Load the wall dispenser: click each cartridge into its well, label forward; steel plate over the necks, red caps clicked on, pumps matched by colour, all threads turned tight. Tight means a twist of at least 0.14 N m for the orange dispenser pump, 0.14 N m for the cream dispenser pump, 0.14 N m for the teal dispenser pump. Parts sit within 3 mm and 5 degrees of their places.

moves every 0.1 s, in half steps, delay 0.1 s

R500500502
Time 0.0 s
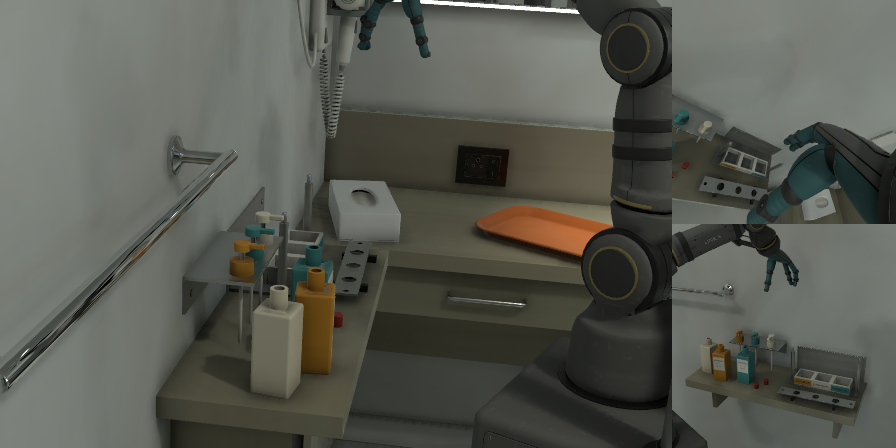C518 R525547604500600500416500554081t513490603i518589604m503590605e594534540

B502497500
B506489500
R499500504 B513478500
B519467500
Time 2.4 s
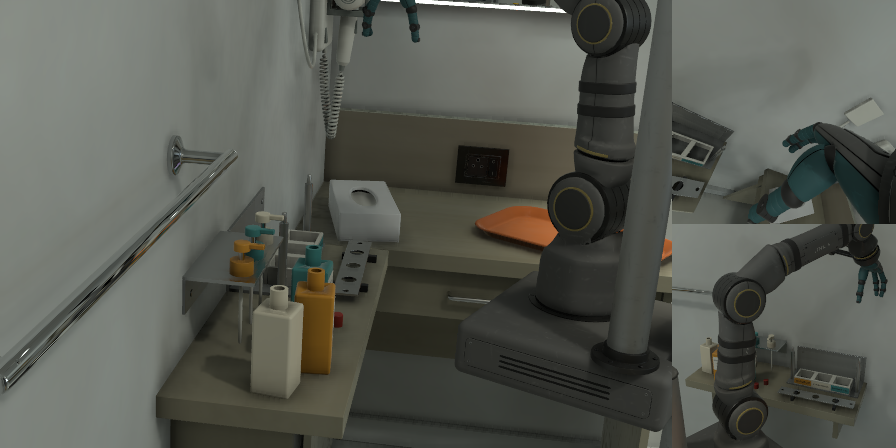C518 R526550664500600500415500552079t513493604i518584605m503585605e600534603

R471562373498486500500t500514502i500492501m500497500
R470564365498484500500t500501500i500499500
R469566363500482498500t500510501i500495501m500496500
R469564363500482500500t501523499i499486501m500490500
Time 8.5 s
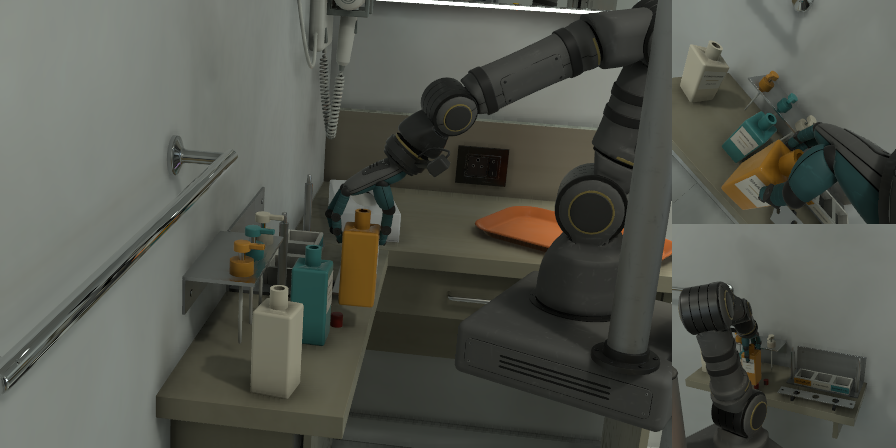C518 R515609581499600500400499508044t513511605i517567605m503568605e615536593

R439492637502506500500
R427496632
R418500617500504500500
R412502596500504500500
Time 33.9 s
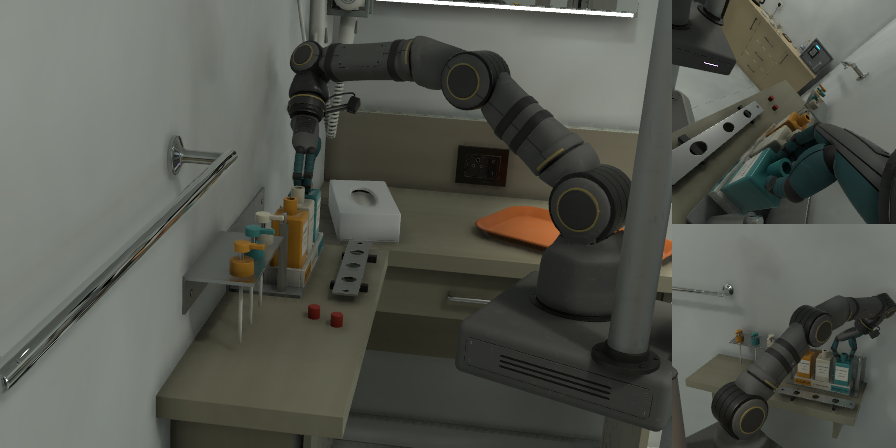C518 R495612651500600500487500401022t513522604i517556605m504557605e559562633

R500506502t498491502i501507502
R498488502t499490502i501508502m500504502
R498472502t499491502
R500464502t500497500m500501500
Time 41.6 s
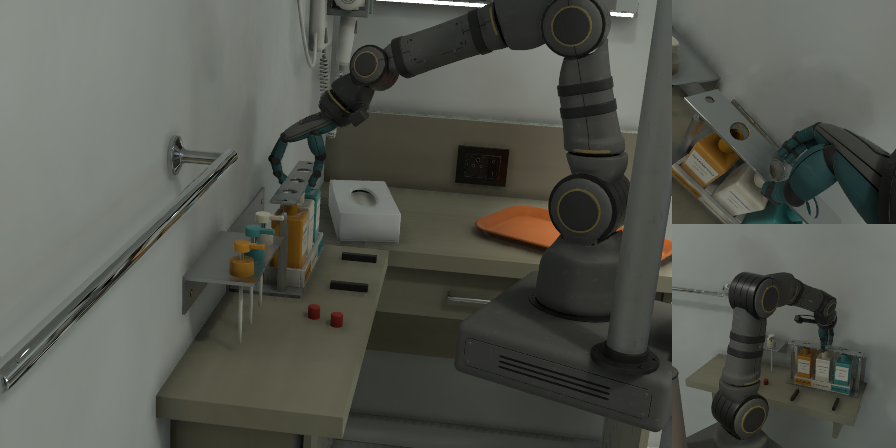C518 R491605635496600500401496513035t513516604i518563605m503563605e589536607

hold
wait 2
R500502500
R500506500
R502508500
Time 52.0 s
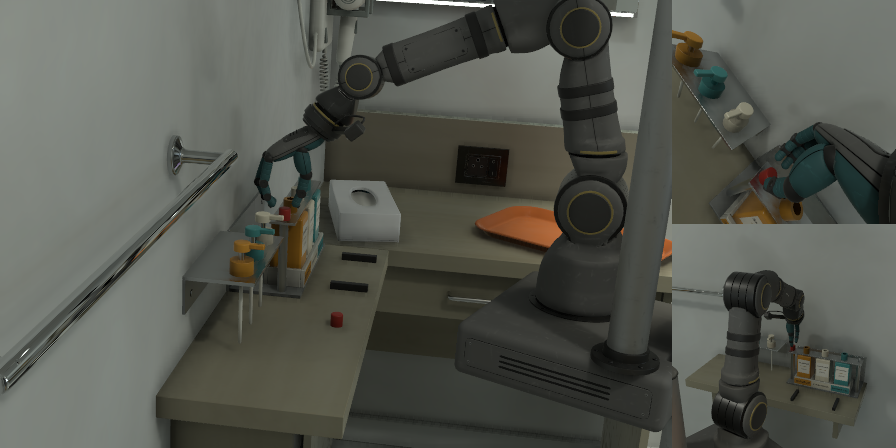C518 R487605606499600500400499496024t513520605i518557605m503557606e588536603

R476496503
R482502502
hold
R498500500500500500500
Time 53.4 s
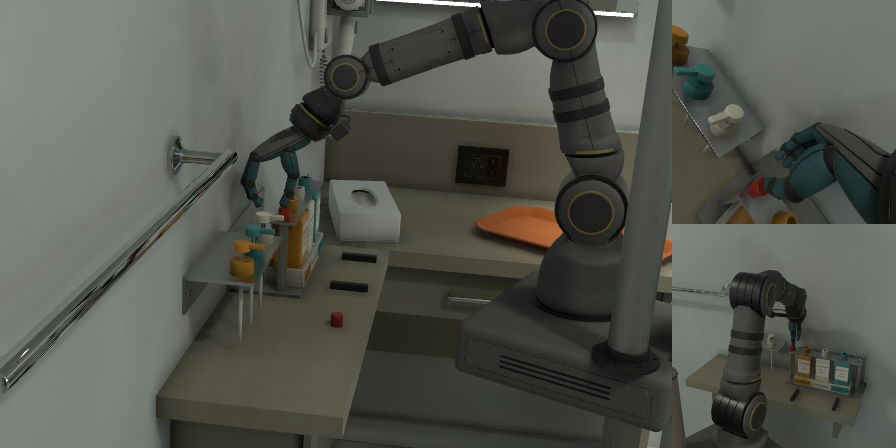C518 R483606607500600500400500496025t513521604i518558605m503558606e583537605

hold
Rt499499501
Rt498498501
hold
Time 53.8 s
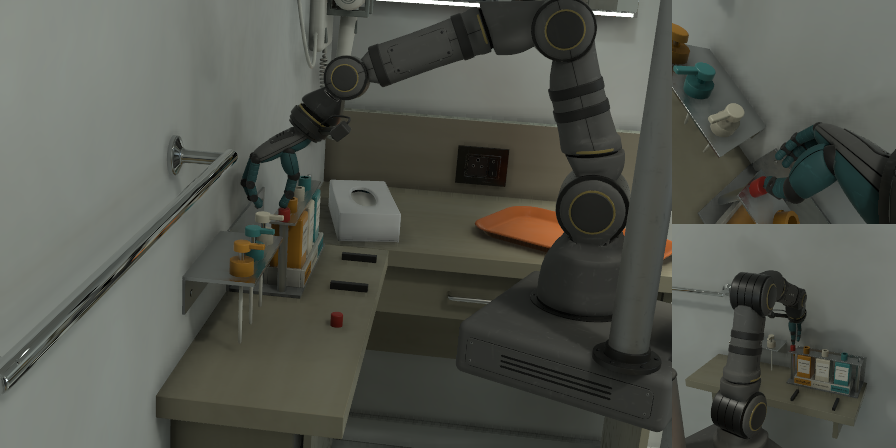C518 R483607607500600500400500496024t514521604i518558605m503558606e582537605

R500526502t498495501i500504500m500503499
R500522502t498494501m500504499
R500518502t498493501m500503500
R500512500t498493501
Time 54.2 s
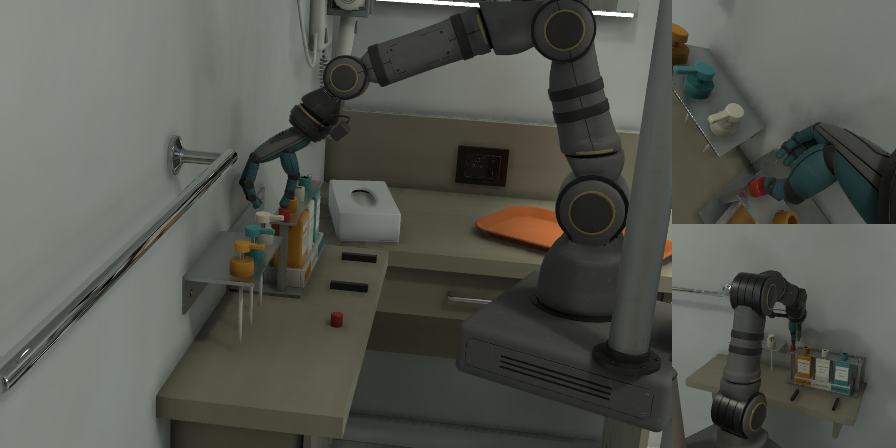C518 R483607607501600499400501496028t513520604i518561605m503561605e582537605

R500506502t498492501
R500496502
R504484501t498492502
R524476497t498492501
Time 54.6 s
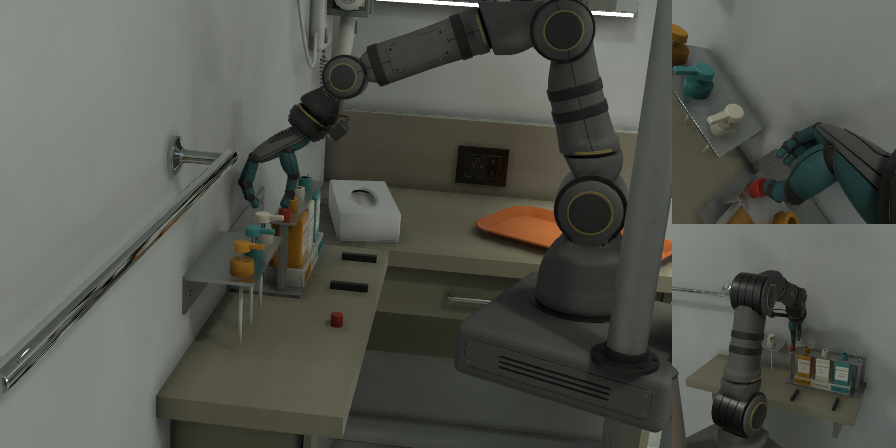C518 R482606607501600500400501496033t512516604i518562605m503562605e583537605

R547474490500502502500t501500500
R579484477500504500500t501504499
R600498463500504500500
R603528444500506500500t501503500
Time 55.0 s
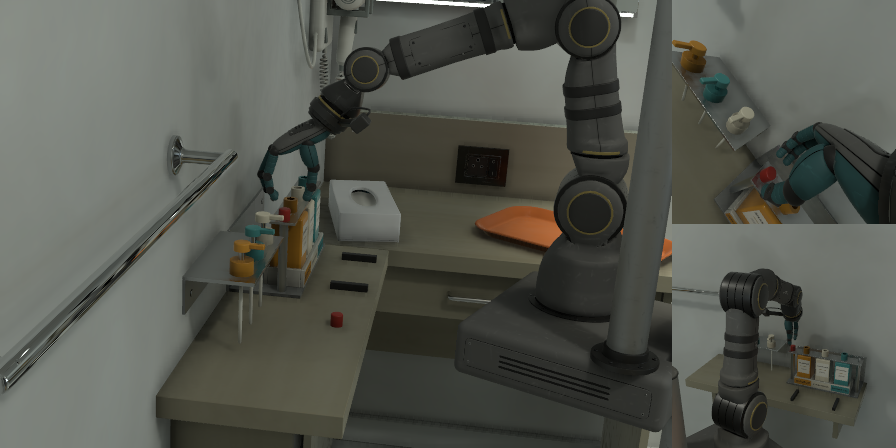C518 R492603604500600500400500498035t512514605i518562605m503562605e591535602

R592560430500506500500
R568594423500508498500
R545610423502508498500t500501500
R523600436
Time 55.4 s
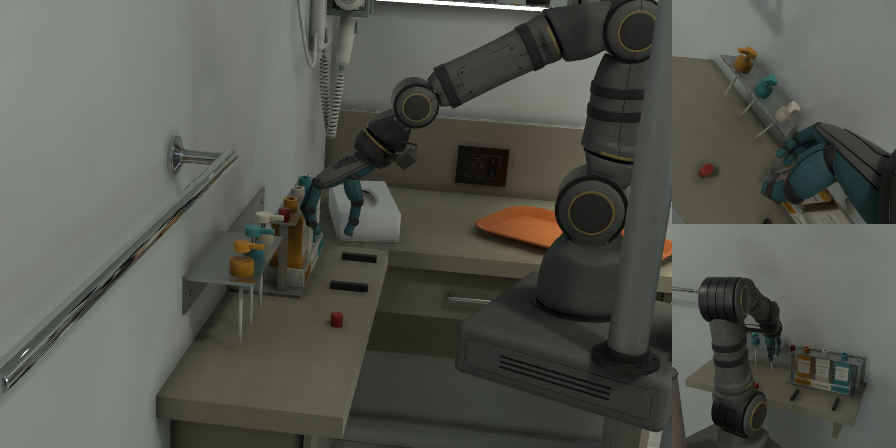C518 R507614592500600500400500502033t513517605i518562605m503562605e604534597

R510580451
R502564463498502500500
R501556467
R498548472498502500500
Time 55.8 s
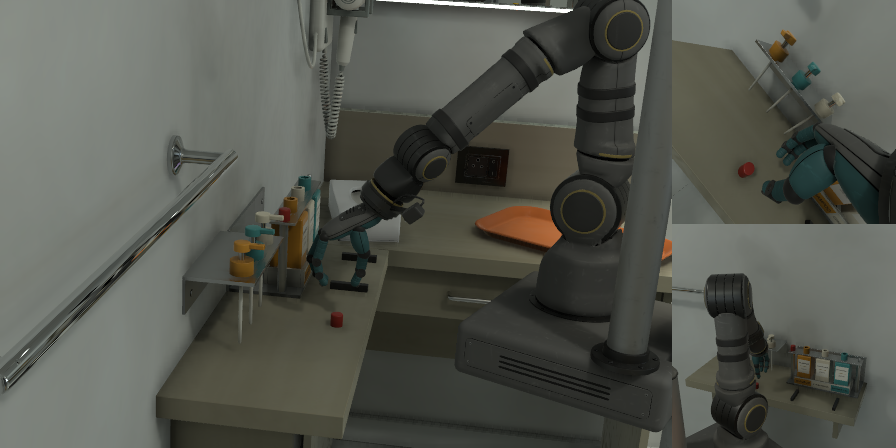C518 R509629583501600501400501504032t513517605i518562605m503562605e598534597

R495536478498502500500e454504532
Re470504523
hold
hold
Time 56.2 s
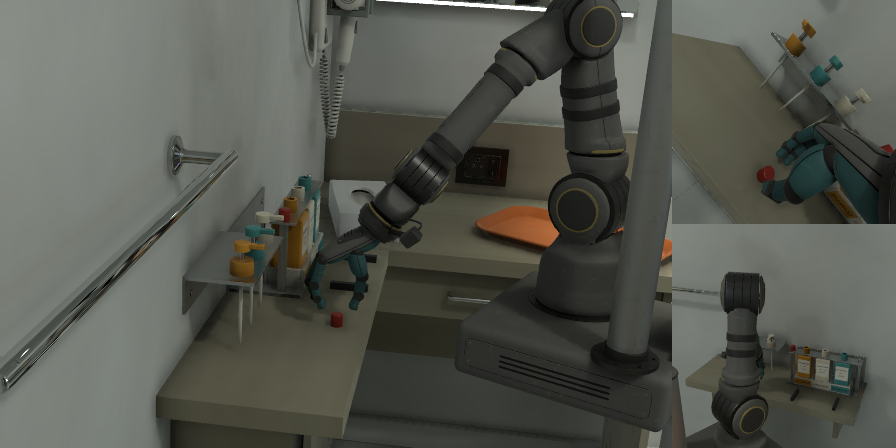C518 R509635579501600500400501505032t513517605i518562605m503562605e590535601

hold
R500510502t500502500i500499500m500498500
R500520502498500502500t500506500i500496500m500495500
R500526500m500495500
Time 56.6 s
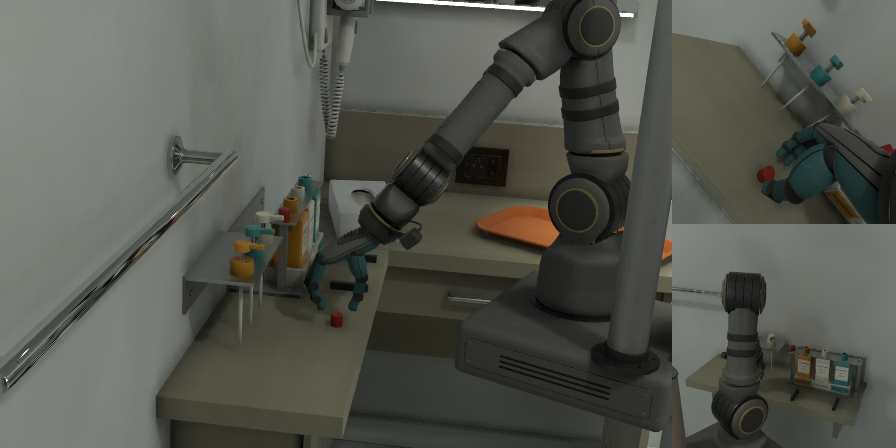C518 R509636579501600500400501505031t513518605i518561605m503561605e589535602

R500524500t500506500i500496500m500494500
R500516502t500505500i500496500m500494500
R500508502t500505500i500496500m500494500
R500502502t500505500i500496500m500494500
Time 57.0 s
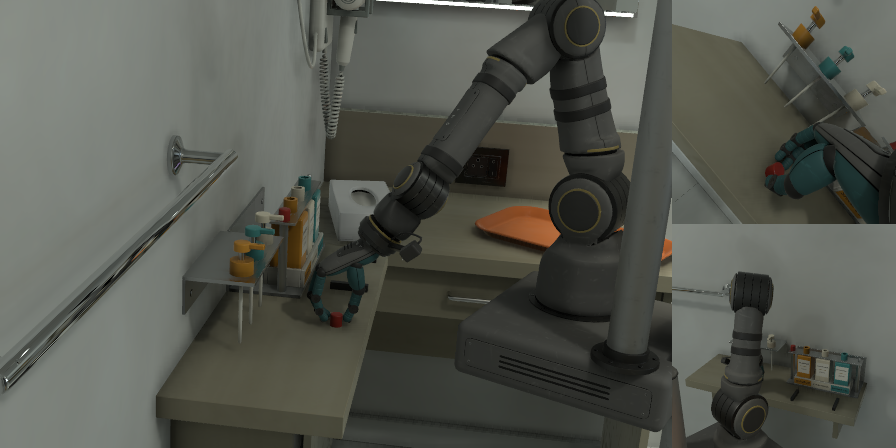C518 R509640579500600500400500505018t513525605i518556605m503553606e585536604

Rt500505500i500495500m500494500
Rt500500499i500495500m500499499
Rt500502499i500499500m500498499
Rt500508498i499498499m500497499
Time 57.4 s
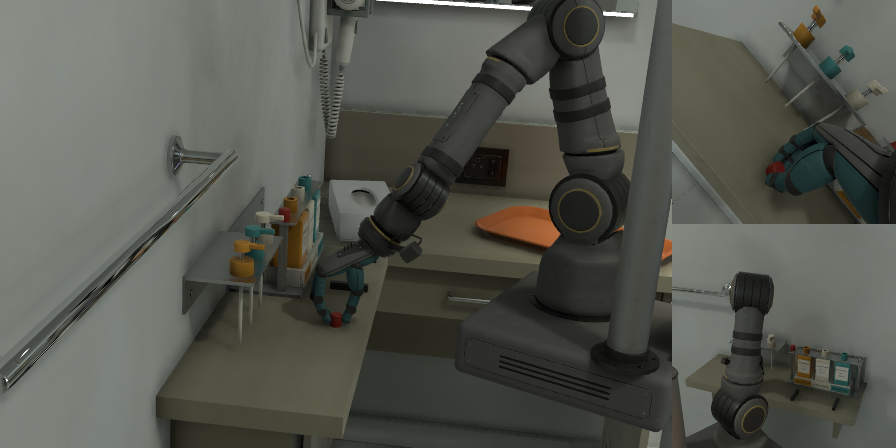C518 R509640579500600500400500505013t513526605i518552606m503550606e584536604

R500498502t501513496i499496498m500495498
R500484502i499495498
R501468506t500511497i500494498
R499454516t500509497
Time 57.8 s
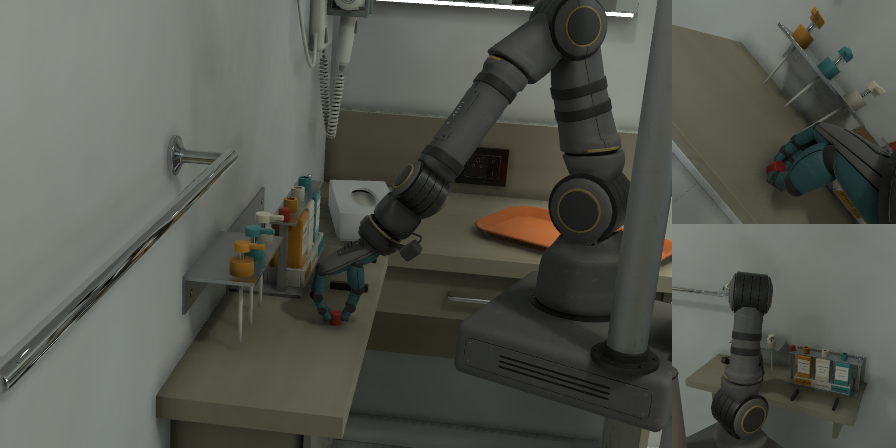C518 R509639579500600500400500505010t513529604i518553605m503550606e585536604

R500446529500500498500
R498442537500502500500
R498438549500502500500
R498428576500502500500
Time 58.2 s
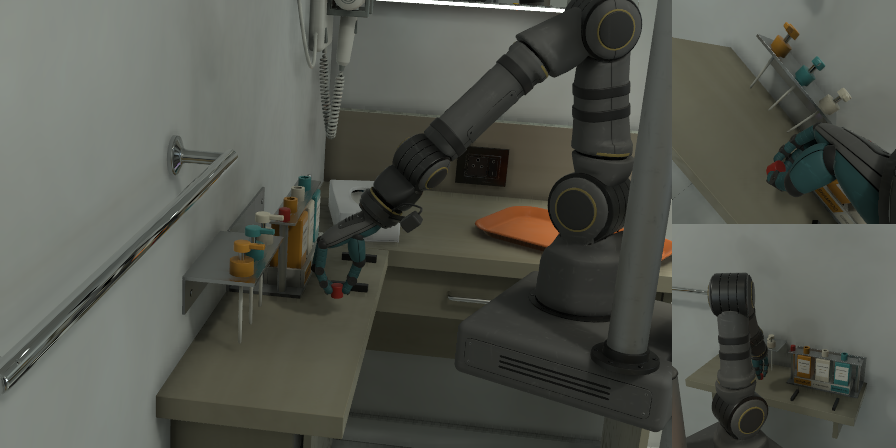C518 R509629584500600500400500506010t513528604i518553605m503549605e595534597

R495422605
R494424628498502500500t500511497i499493498
R495432642498504500500t500512497m501495498
R492440649500504500500t500513496i499492498m501494498
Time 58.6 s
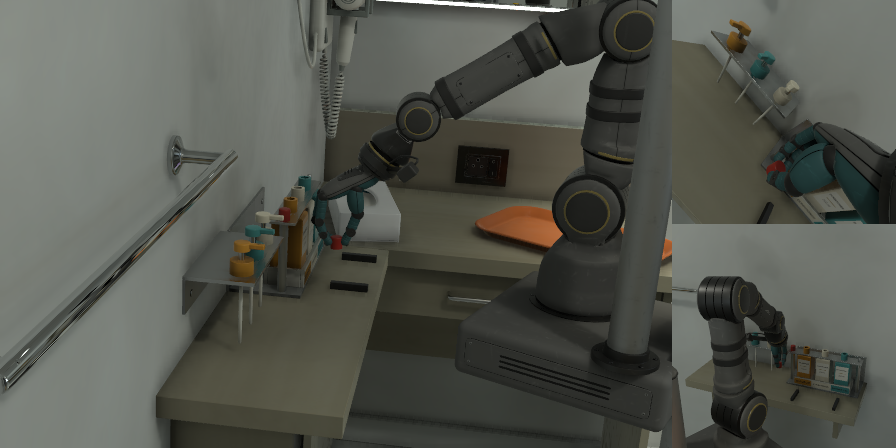C518 R508616602500600499400500508010t513528604i518552605m503549605e604534597

R489448653502504500500t500514496
R488456656502504500500i500491497
R484462657502506500500
R480468657
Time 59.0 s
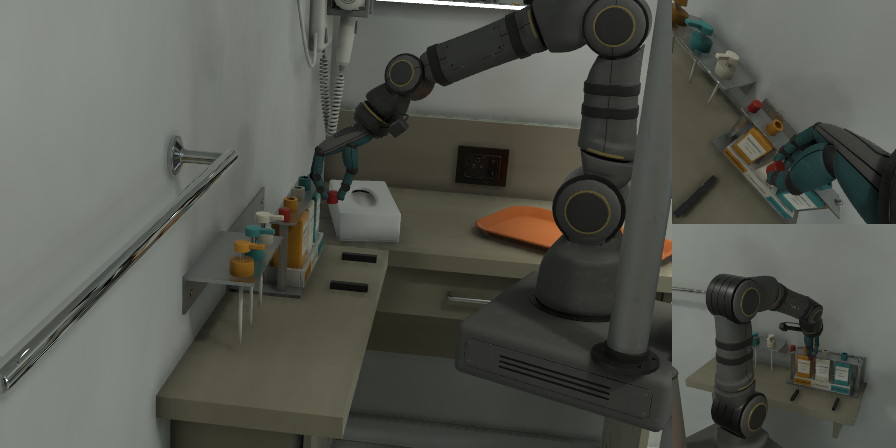C518 R506607629500600499401500510010t513529605i518552605m503550606e602534601

R473478653502504500500
R466492642500504500500
R460504621
R460512584
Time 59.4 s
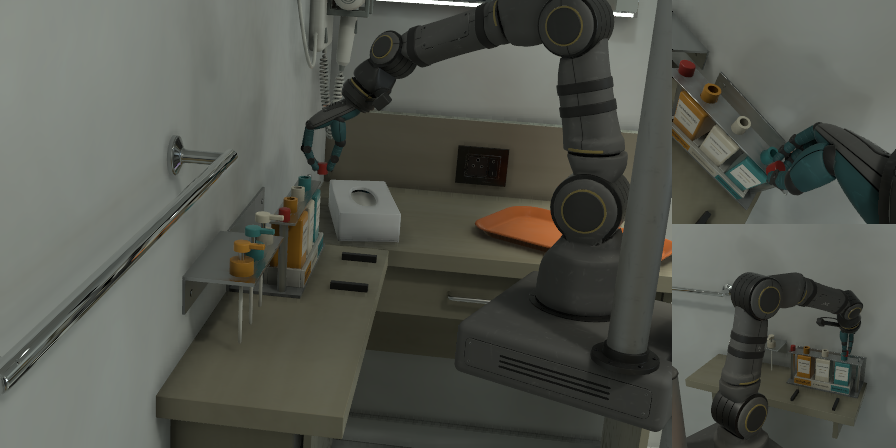C518 R501603655500600499401500513009t513529605i519552605m503550606e589536609

R469516547
R481510518
Rt499511496i499494498m500495497
Rt499509497i499495499m500495498
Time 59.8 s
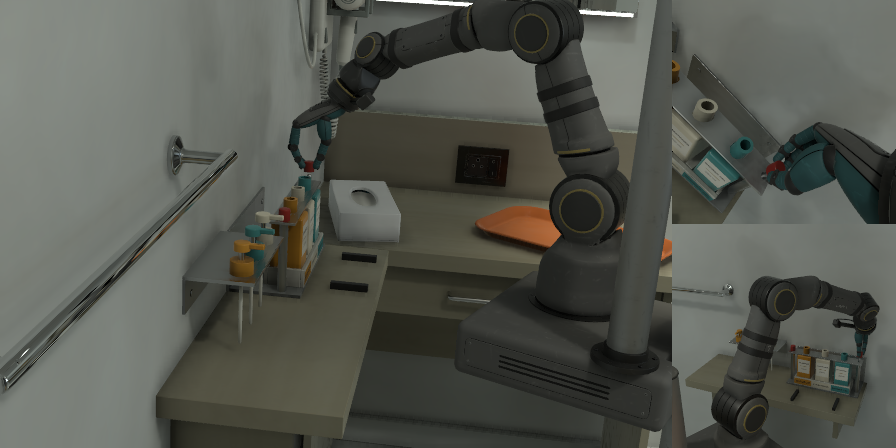C518 R496605664500600499401500513009t513529605i519552605m503550606e580539615

R500500500i499495498
hold
hold
R502504500502502500500
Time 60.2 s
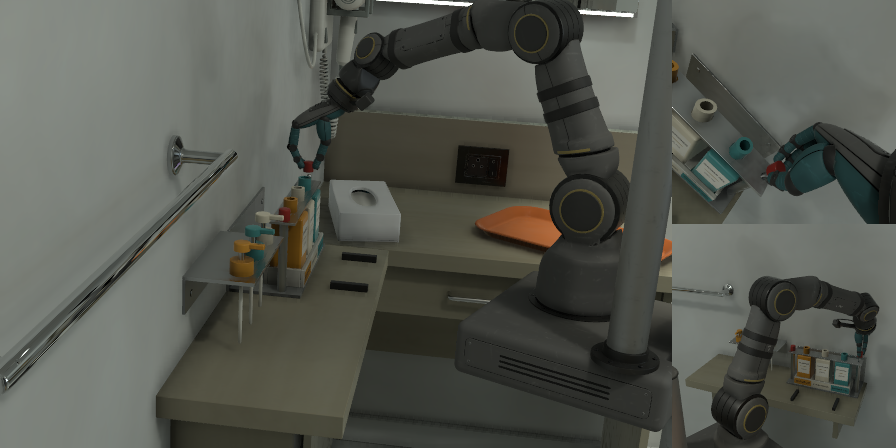C518 R495605664500600499401500513010t513528605i518552605m503550606e580539615

R504508501
R504510501
R502510502
R500512500
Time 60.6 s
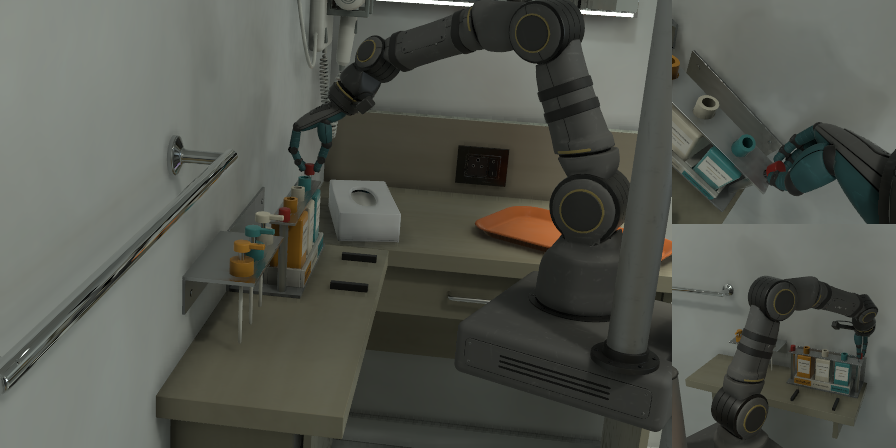C518 R496607664500600500401500514010t513528605i518552605m503550606e580539615

R500512500
hold
hold
hold
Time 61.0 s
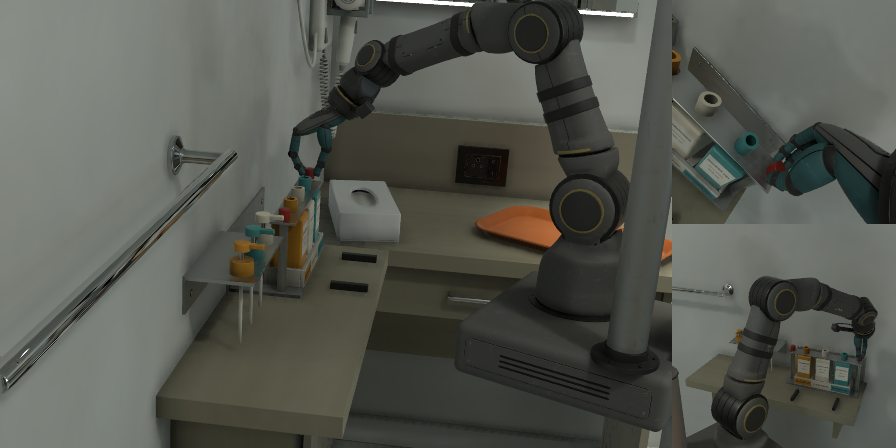C518 R496609664500600500401500514010t513528605i518552605m503550606e580539615

R500502502t500509497i499495499m501496498
R500504502t500504499i500498499m500498499
Rt500499500i501500500m500501500
R500498500t500499500i500501500
R500488500t500498500i500502500m500502500
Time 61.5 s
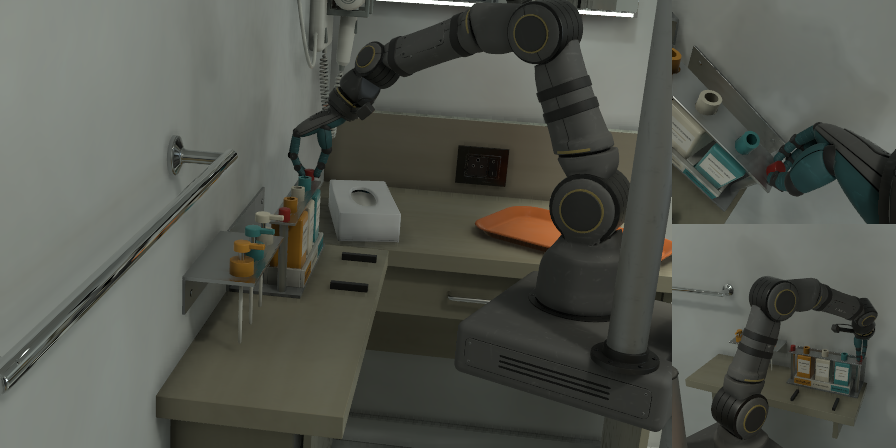C518 R496609664500600500401500514012t513527605i518553605m503550606e580539615

R498476500t500498500i500503500m500502500
R490470502t500496500i500504500m500504500
R482470504t500494499i500506500m500507499
R475482505i499503500
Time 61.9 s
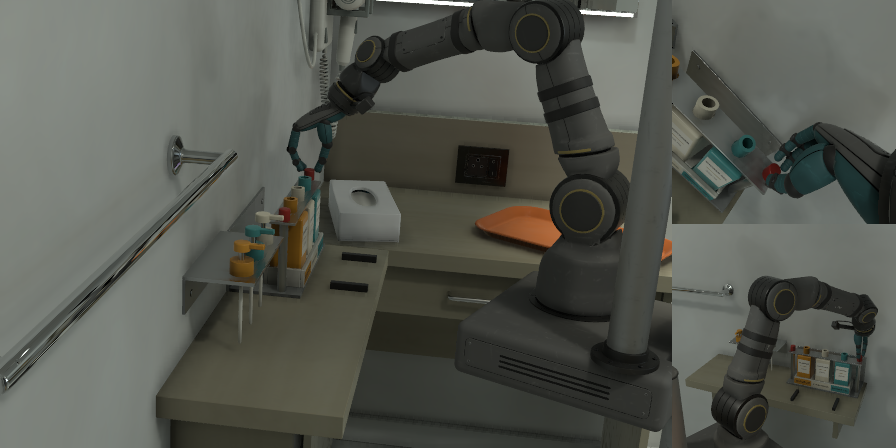C518 R496606664500600500401500514017t513525605i519556605m503553606e580539615

R473496506t500497500i499500501
R480502504t500499500i499499500m500501500
Ri500499500
hold
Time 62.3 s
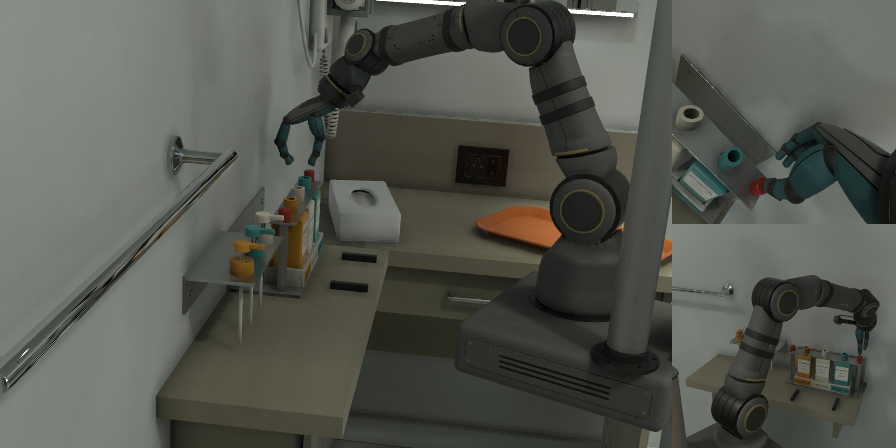C518 R491604664500600500401500514026t512520604i518558606m503559605e577541616

hold
R499508504500498500500
R499514504
R499522504
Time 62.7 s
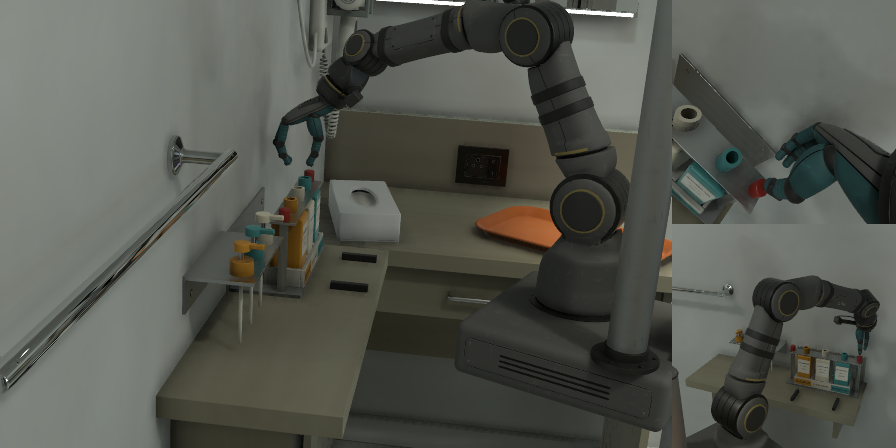C518 R491605665500600500401500513025t512520604i518558605m503558605e577541616

R500524502
R500522502
R500528502
R498528502t500500501
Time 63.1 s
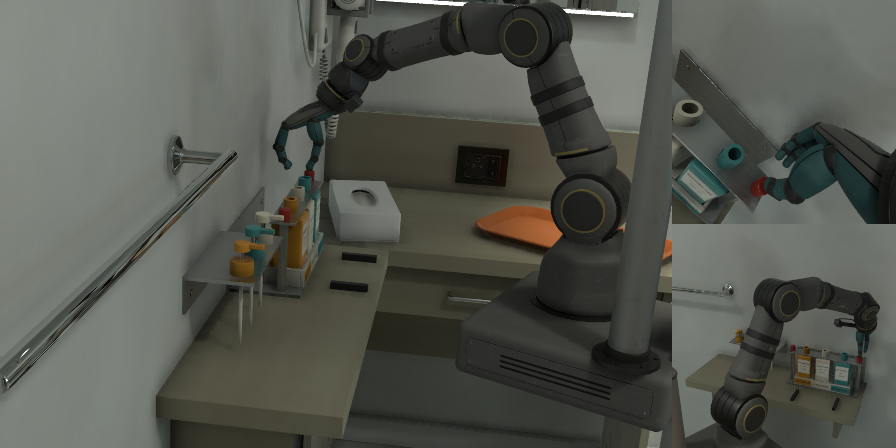C518 R491607665500600501401500513025t513521604i518558605m503558605e576541617

hold
hold
R496522503t499495501i500504500m501504500
R496518501t499488501i500510500m501509500
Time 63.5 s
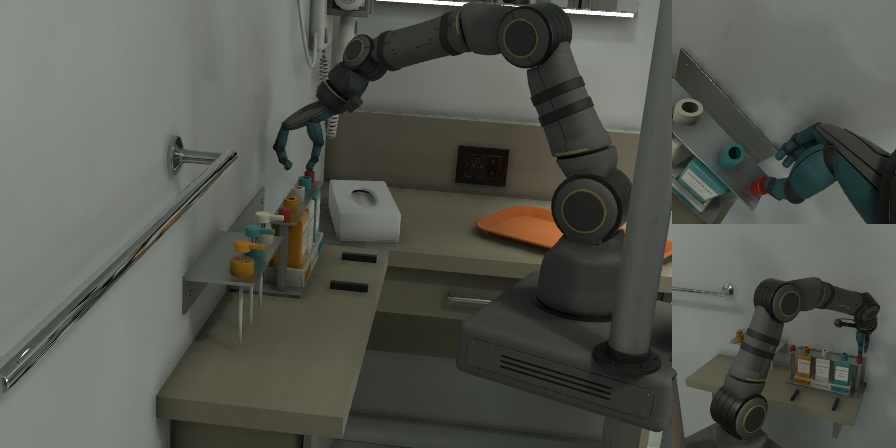C518 R491607665500600501401500513025t513521604i518558605m503559605e576541617

R498514500t499481501i500513500m500513500
R500508500t499480500
R502496502t500479500
R504484499498498502500t500479499
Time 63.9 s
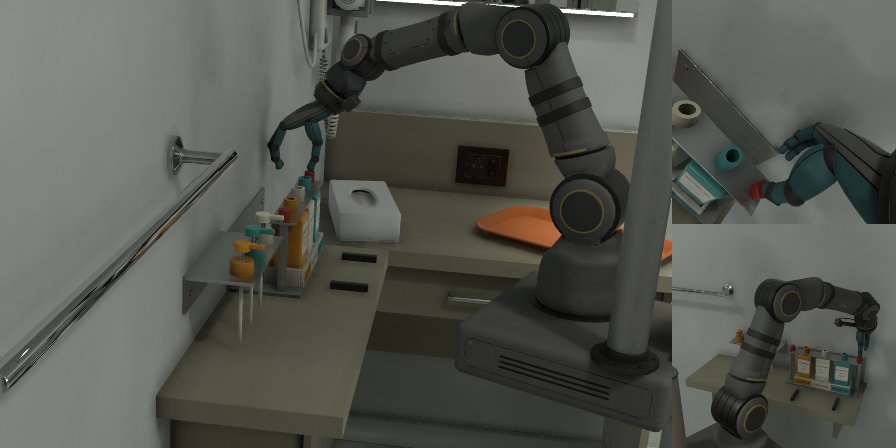C518 R490607665501600500401501513046t512512604i518570605m503571605e576541617

R500470482500492502500t500493500
R501466457500482502500t500505500
R500470420500468500500t500509501
R499474390500454500500
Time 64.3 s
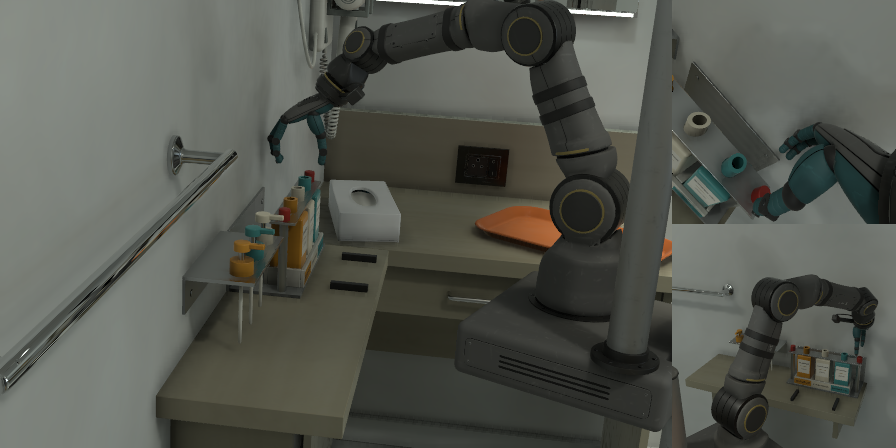C518 R491602660500600500400500506058t512501604i518571605m503572605e578540616

R497478368500440500500t500504500
R496480356498430500500
R495484350498422500500
R495486348498416500500
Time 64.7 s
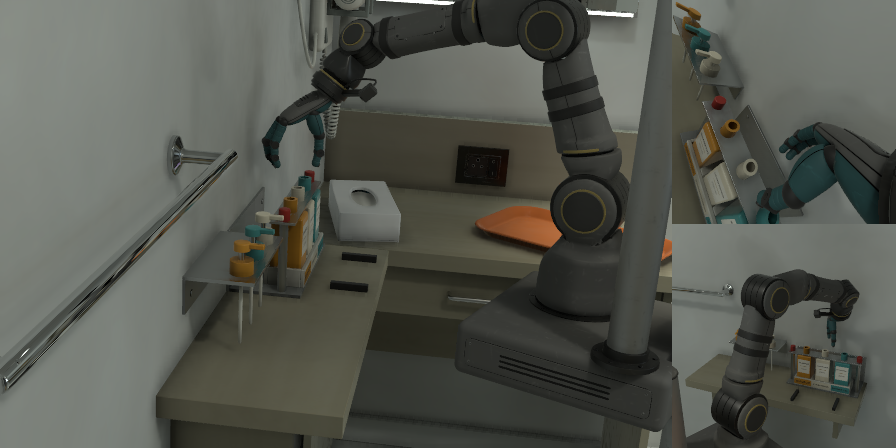C518 R490598637500600500405500470052t513507605i518571605m503572605e582538611

R492490346500414500500
R491492349500412498500
R488494347498414498500
R487498349498414498500
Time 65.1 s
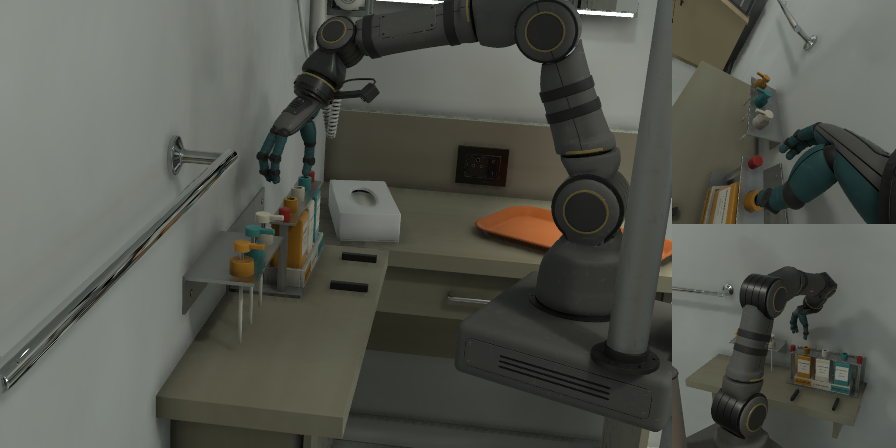C518 R489597609500600501433501425052t513507604i518571605m503572605e580538609

R483502350498420500500e433530483
R477506352498424500500
R472514365498436500500
R466520387500448500500
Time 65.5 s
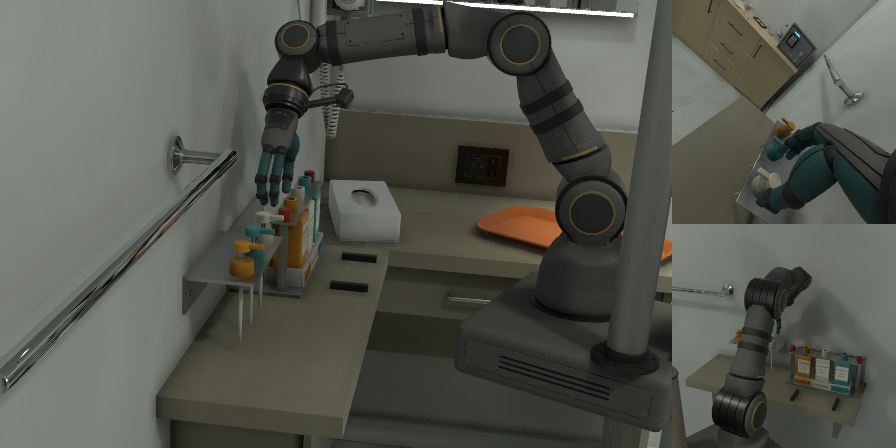C518 R486597582500600500477500403052t513507604i518571605m503572605e569543607

R466522425500466500500
R469522459498478500500
R481514488
R491506498
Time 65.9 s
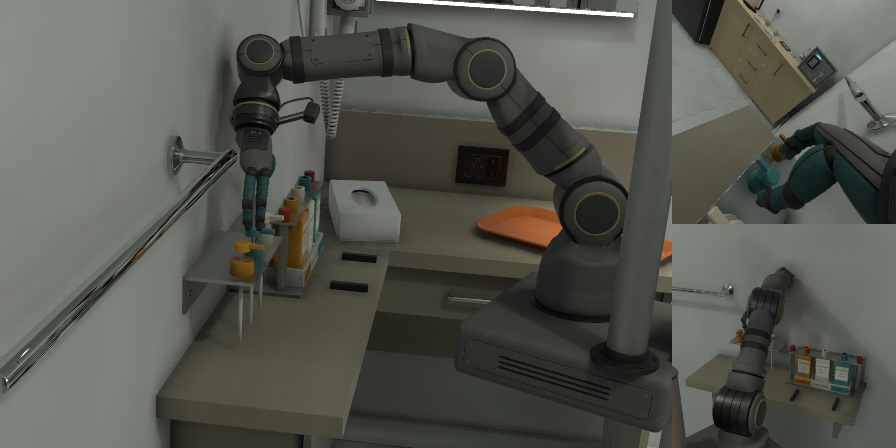C518 R480601569500600500498500400052t513507604i518571605m503572605e556553603

hold
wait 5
R501498504
hold
hold
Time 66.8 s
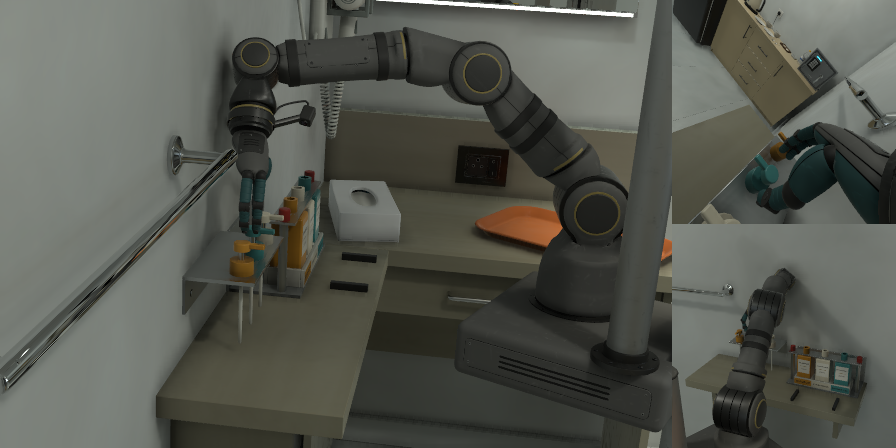C518 R479602568500600500499500400052t513507604i518571605m503572605e554554603

hold
R502508502t500503500i500497500m500497500
R502520502502500500500t500505500i500495500m500495500
R502536502i500495500
R500546500t500505500i500495500m500495500
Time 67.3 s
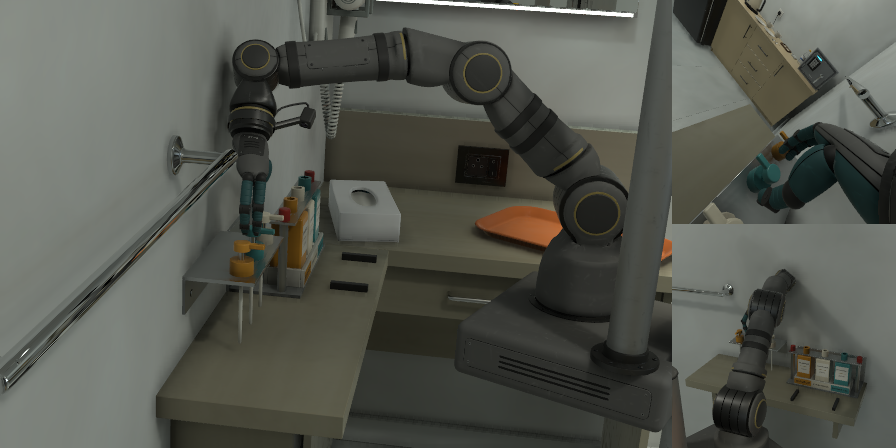C518 R479603569500600500499500400048t513509605i518569605m503570605e554554603

R500544502t500504500i500495500m500495500
R500534502t500504500i500495500m500495500
R502518502t500504500i500495500m500495500
Rt500504500i500495500m500495500
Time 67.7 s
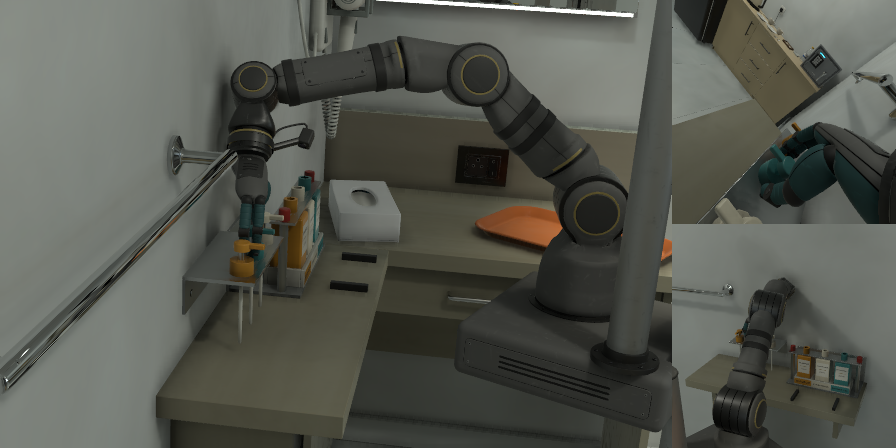C518 R479611569500600501499501400037t513514605i518563605m503564605e554555604

Rt500504500i500495500m500495500
Rt500504500i500495500m500495500
Rt500502500i500497500m500495500
R500500502t500501500i500499500m500499500
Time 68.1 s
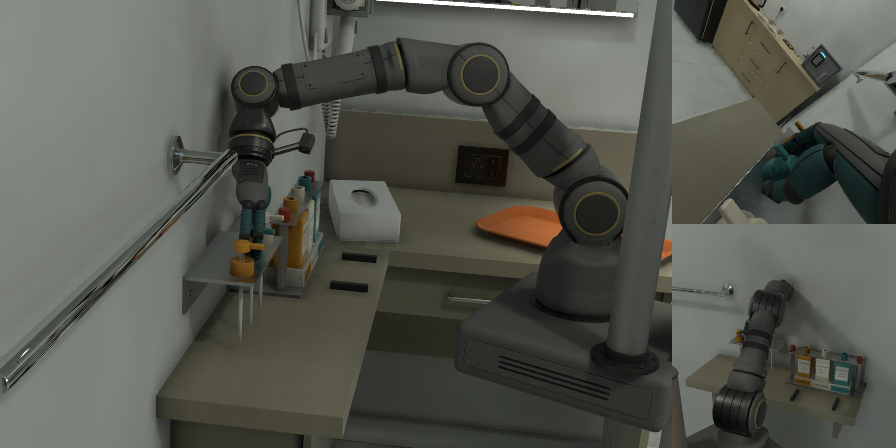C518 R479612568500600501499501400028t513517605i518558605m503558605e554555604

Rt500508499i500496499m500499499
Rt501515497i500492498m500497499
Rt501518495i499490497m500495498
Ri499490497
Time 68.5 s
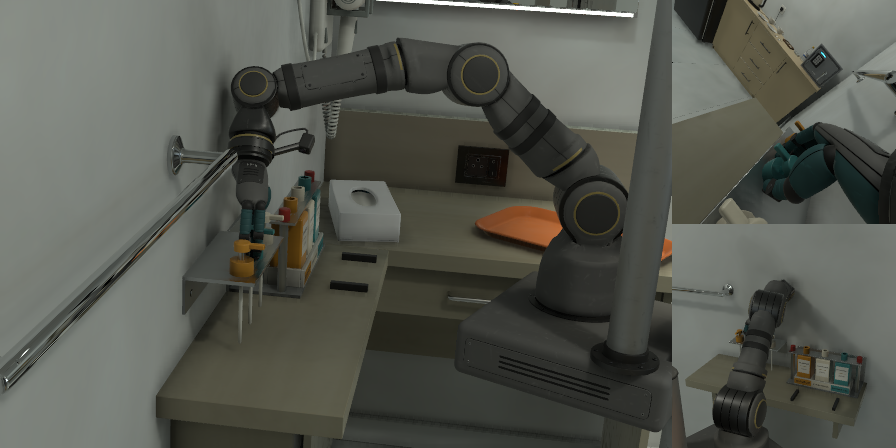C518 R479612568500600501499501400026t513519605i518557605m503558605e554555604

Rt501512497i499491498m501494498
R500494502t501511498
R500482502e500482500
R500464502e500464500
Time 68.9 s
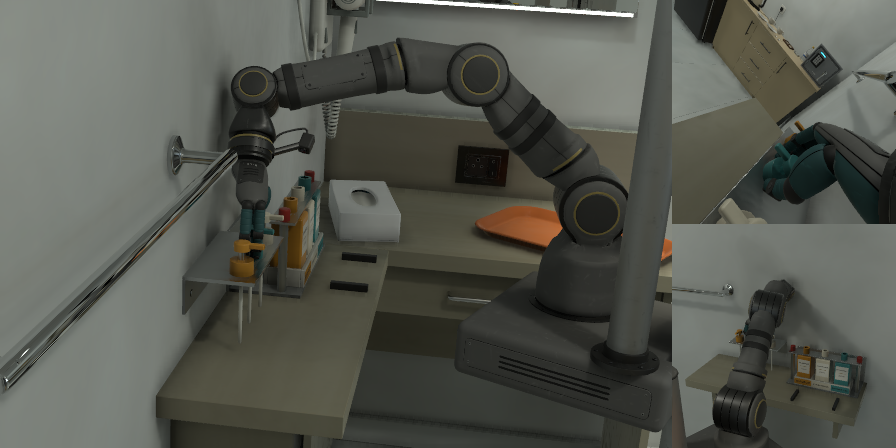C518 R479611568500600501499501400025t513519604i518556605m503557605e554555604

R500448502e502448500
R500438502e502444500
R500432502e502444500
R502438502e502446500
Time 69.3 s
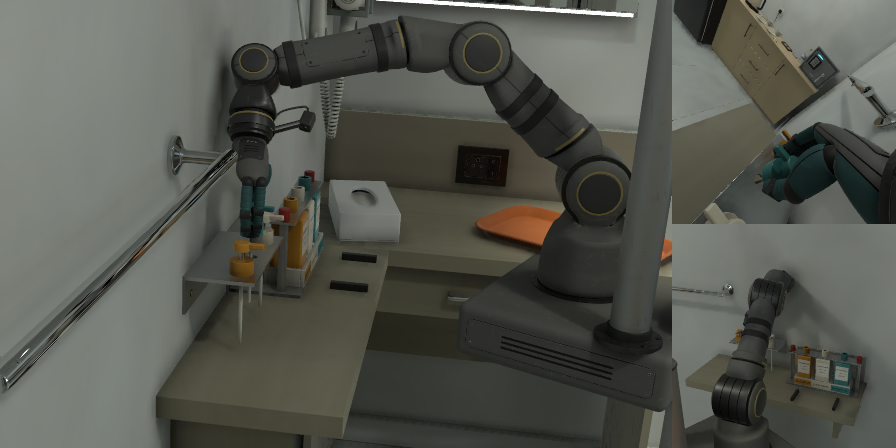C518 R479602568500600501499501400025t513518605i518556605m504557605e554547604

R502446502e502448500
R502452502e500450500
R500462502e498452500
R500476502e498466500
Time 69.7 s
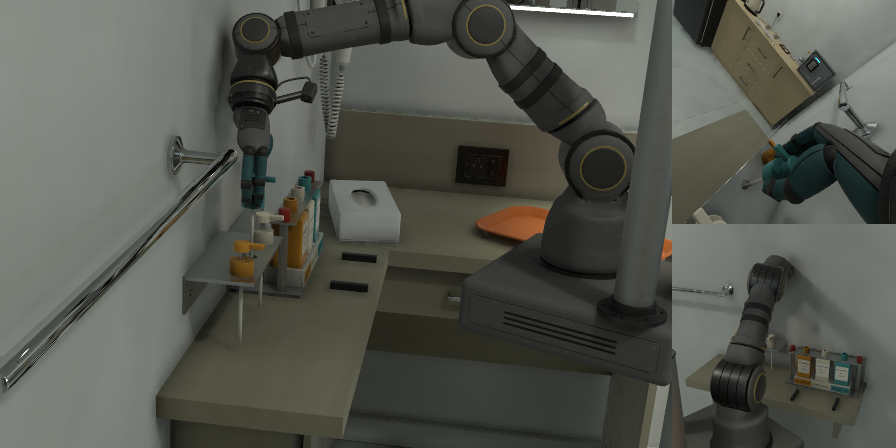C518 R479592568500600501499501400025t513518605i518555605m504557605e554538604

Re500484500
hold
hold
hold
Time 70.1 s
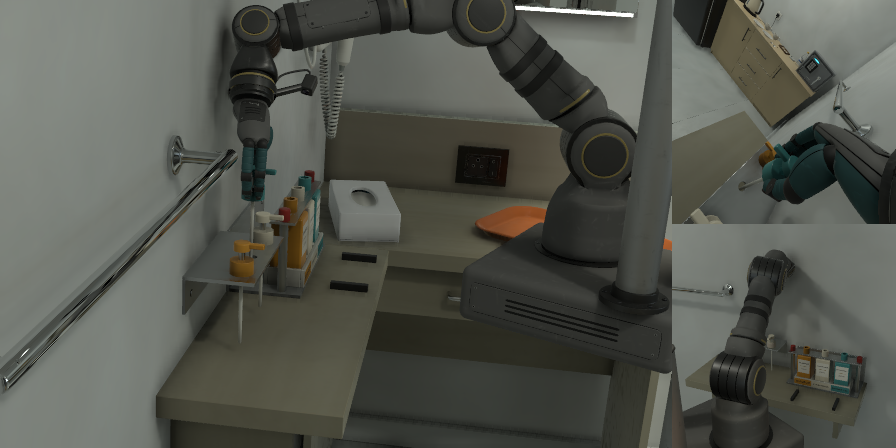C518 R479591568500600501499501400025t513518605i518555605m504557605e554534604

hold
R500484502498500500500
R501466506498502500500
R504440518498506500500
R507422535500514500500
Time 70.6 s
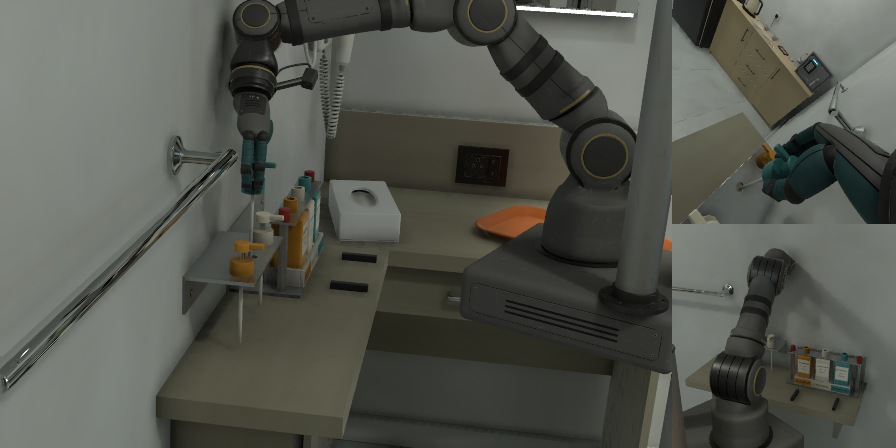C518 R479587569500600500498500400025t513518605i518555605m504557605e554533604

R515418570500524500500
R520424606500532500500
R526442634500538500500
R528460645500542500500t501514497
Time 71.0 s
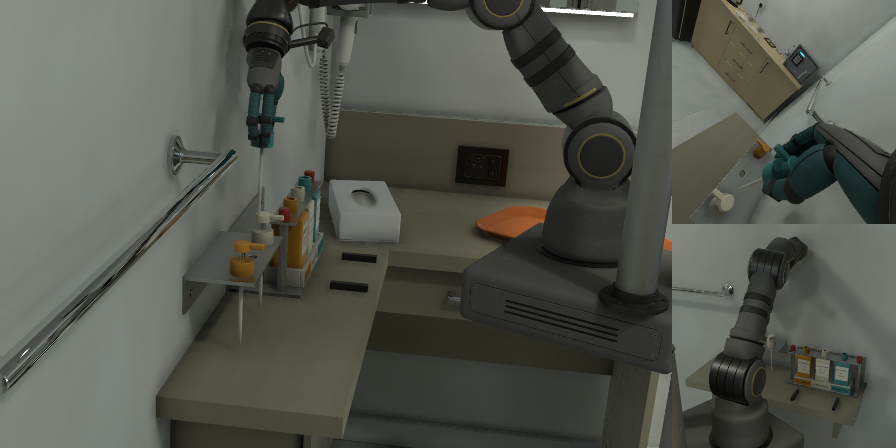C518 R482574582500600500483500401025t513518605i518555605m504557605e560528607

R530476651500544500500t501513497i500493498m500496499
R530486653500544500500
R530494655500540500500
R530500655500534500500
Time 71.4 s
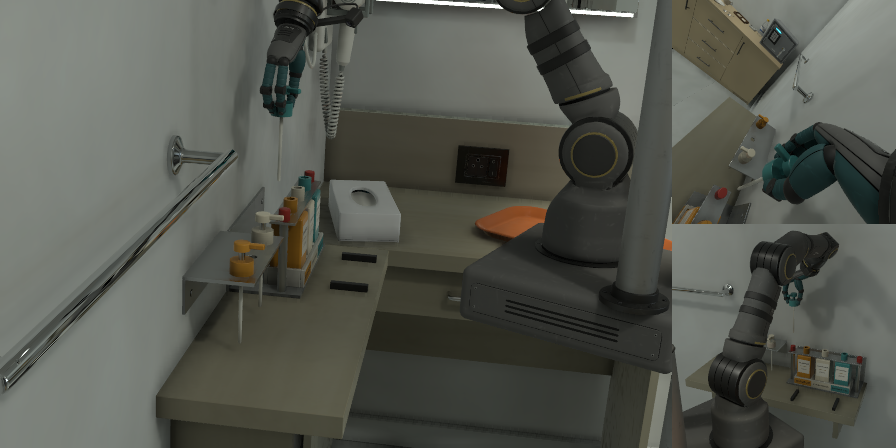C518 R487569609499600500457499410025t513519604i518556605m503557605e570522612

R528508654500522498500
R528516652500512498500
R526526642
R524534626
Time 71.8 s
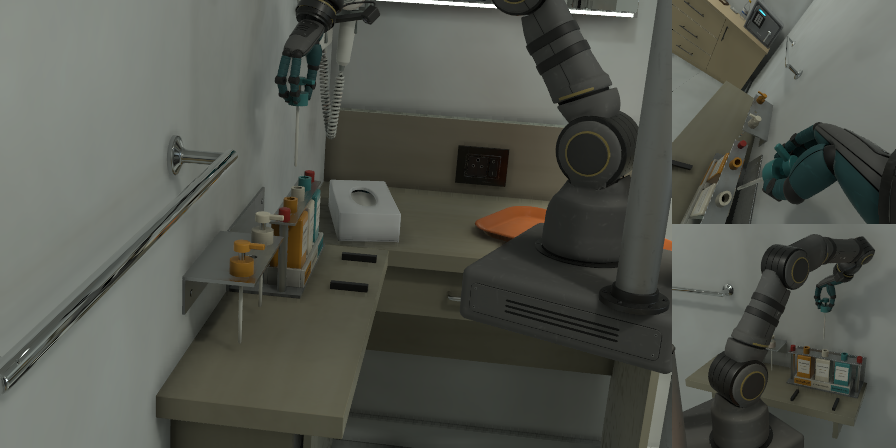C518 R492571636500600499446499416025t513519604i518556605m503557605e571523620

R518534588
R511532555
R505520523
hold
